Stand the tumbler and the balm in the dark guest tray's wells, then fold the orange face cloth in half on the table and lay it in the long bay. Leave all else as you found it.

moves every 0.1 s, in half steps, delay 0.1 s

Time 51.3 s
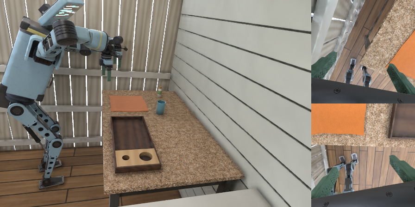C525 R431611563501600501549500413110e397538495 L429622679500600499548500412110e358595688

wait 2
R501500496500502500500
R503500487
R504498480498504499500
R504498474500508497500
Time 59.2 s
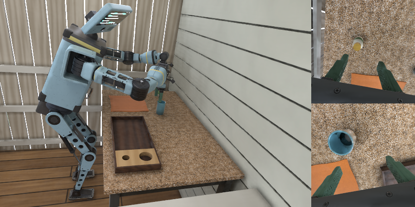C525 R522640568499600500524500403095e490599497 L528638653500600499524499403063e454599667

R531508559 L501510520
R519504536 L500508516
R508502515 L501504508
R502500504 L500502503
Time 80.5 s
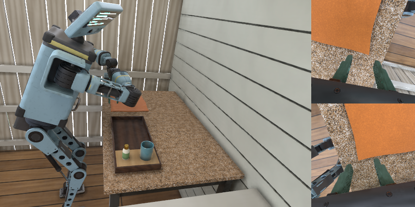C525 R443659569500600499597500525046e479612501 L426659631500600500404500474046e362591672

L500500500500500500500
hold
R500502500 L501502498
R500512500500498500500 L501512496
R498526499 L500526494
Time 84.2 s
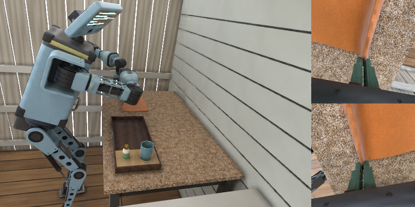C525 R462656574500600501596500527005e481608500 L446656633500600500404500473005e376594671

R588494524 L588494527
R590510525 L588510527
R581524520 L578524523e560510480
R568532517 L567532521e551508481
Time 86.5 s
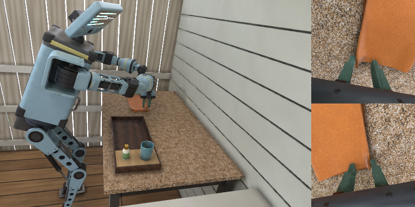C525 R504667586500600500596500527039e474604515 L487668645500600500404500473040e411601657

R448464489 L449462479
R422480482 L425478474e439484537
R410492482 L416490472
R411500480 L416498469
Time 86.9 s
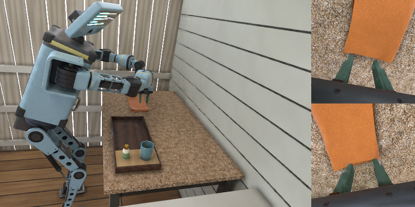C525 R494659584501600500596499527041e479601509 L478659642501600500404501473041e404598662

R419502483 L422502471
R440502487 L442500478
R461502493 L464500487
R483502495 L484502494
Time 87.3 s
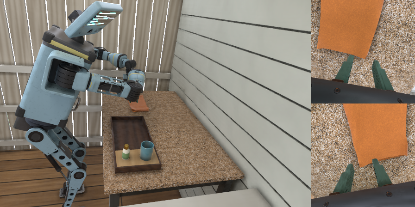C525 R477658581501600500596499527041e480605504 L462659636501600500404501473041e391597667

L496502499
hold
hold
R502512501501500498500 L501512498500500497500
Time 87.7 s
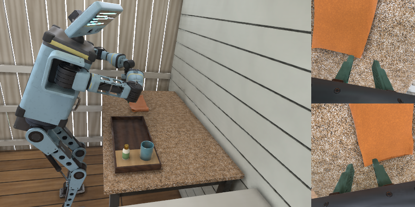C525 R475659580500600500596500527041e480606503 L460659635500600500404500473041e390597667

R506526500502500494500 L505528497501500496500
R508544497504500490500 L508546494502500491500
R511554496503500487500 L511556494503502487500
R507548498502500491500 L507550495
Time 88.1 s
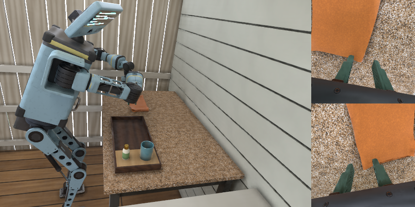C525 R476664580504600501596495527041e480608502 L461664635504600501404504473041e390599667

R503536500 L503538497501500496500
R501528498501500498500e498506499 L501528498
R501524498501500498490 L503522500501500498490e504502498
R507512501500500500500 L507514501
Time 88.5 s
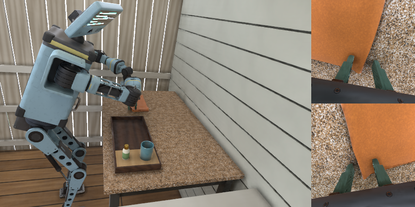C525 R477673580508600502596491527041e479612502 L462674634508600502404509474040e389603666

R507510501499500502487 L509508502499500502486
R510508501 L510508504499500502500
R509510502497500503490 L509508502499500502490
R513510503 L513508503
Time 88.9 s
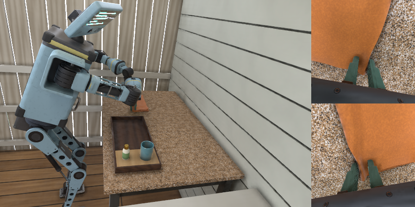C525 R479673580510599503596490526021e479611502 L464674634509600502404509474019e391603666

R513510503499500502493 L513508503500500503494
R516510503500500500493 L516508506500500500494
R517510502500500500494 L514510505500500500495
R516512503500500500494 L512510505
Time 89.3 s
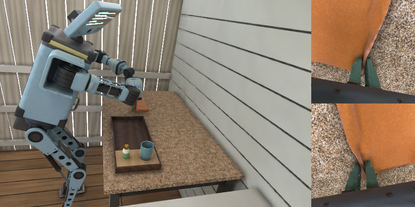C525 R481673581509600503596491527011e478611503 L466674635509600502404509474009e393603665

R514512502500502500495
R513512501500502500495
hold
hold
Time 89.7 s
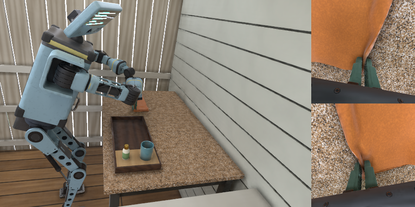C525 R481673581508600503596491527008e478611503 L467674635508600502404509474008e393603665

R516502500 L512498505
R521486500 L517482507
R527462502 L523460507
R530442502 L526438507
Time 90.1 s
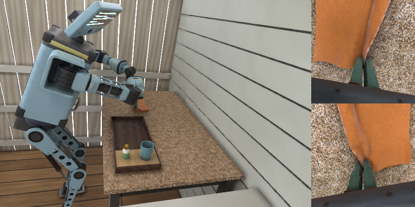C525 R483670582508600503596491526005e479610503 L469671636509600502404509474005e394603665

R529424507499500502500 L526422507499500502500
R527418508497500503500 L527418508499500504500
R529416509499500504500 L529416509499500507500e532464494
R533414508498500506500 L532414509499500507500e536460492
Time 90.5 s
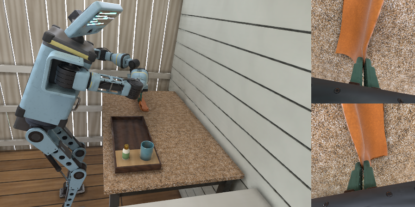C525 R490654583507600502596493526005e481602505 L475654637507600502404507474005e398597665

R535412499498500509500e505444515 L535412499499500507500
R535416488498500509500e507446501 L535418488498500509500
R534430461499500507500 L534430461498500506500
R531454429 L531454429499500504500
